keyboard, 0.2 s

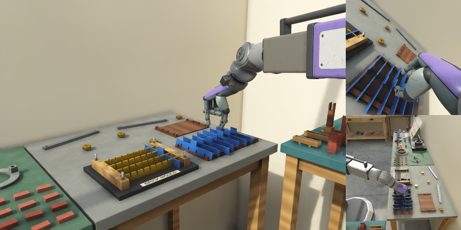R 122 269 854, 0 100 -1, -64 0 77, 17, tips 15 22 122, 15 73 123, 6 36 86, -9 31 78, -18 32 70. Base. Camera 337, 0 27 96, 100 1 0

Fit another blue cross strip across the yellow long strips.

> d2 f3 w2
